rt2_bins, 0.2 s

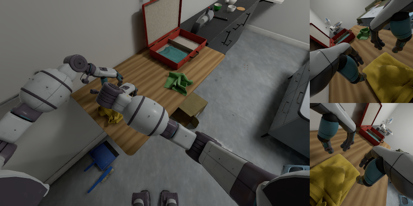R 555 153 100, 7 2 -100, 90 -44 6, 36, tips 22 30 153, 30 87 155, 6 87 155. L 652 251 101, -2 -8 -100, -54 84 -5, 36, tips 22 -30 153, 30 -86 155, 6 -87 154. Base. Head 0 56. Camera 112 0 727, 56 0 -83, 0 -100 0

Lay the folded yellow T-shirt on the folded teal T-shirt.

0 134 125 122 131 131 128 176 127 127 128 128 128 128 128 128 128 134 123 123 131 129 129 177 128 131 128 128 125 128 128 128 128 128 128 128 128 128
